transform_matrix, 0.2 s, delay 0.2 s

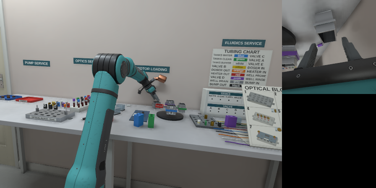R 798 -427 82, 11 -60 -79, 98 18 0, 60. Base. Camera -320 -126 312, 97 -15 -17, -14 -99 5
matrix: -0.146 0.983 0.113 0.798 0.775 0.185 -0.604 -0.427 -0.614 -0.001 -0.789 0.082; gripper: 0.060
base: 0.000 0.000 0.000

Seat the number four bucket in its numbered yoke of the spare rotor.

matrix: -0.138 0.984 0.110 0.798 0.777 0.176 -0.604 -0.427 -0.614 0.002 -0.789 0.057
